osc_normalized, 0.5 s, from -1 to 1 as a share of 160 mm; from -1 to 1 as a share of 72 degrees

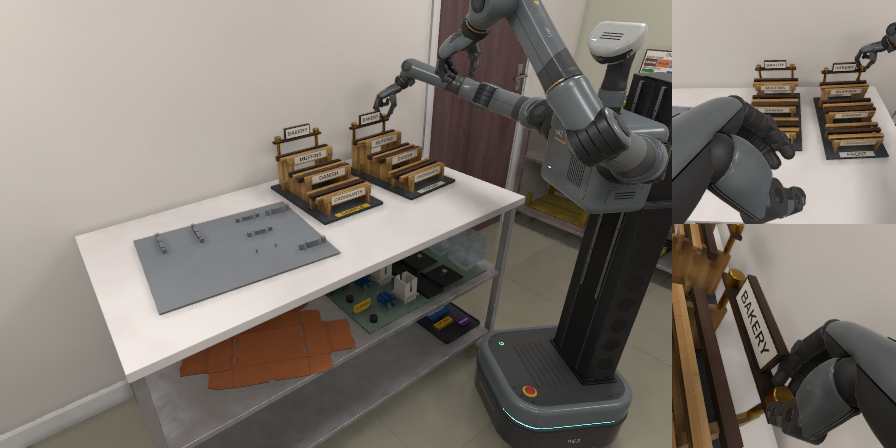R 511 -770 217, 4 -1 -100, 98 -22 4, 15, tips 17 33 122, 25 65 123, 6 65 124, -13 40 61. L 467 -3 522, -40 -34 -85, -76 64 10, 29, tips 17 -24 123, 26 -70 125, 6 -70 124, -15 -70 121. Base. Camera 885 1125 728, -7 -87 -48, -100 9 -3

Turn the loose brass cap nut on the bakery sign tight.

[-0.005, -0.001, 0.002, 0.000, 0.001, -0.111, 0.99, 0.000, 0.000, 0.000, 0.000, 0.000, 0.000, 0.000, 0.000, 0.000, 0.000, 0.006, -0.010, 0.000, 0.000, 0.000, 0.000, 0.000, 0.000, 0.39, 0.000, 0.000, 0.000, 0.000, 0.000, 0.000, 0.000, 0.000, 0.000, 0.000, 0.000, 0.000, 0.000, 0.000, 0.000]
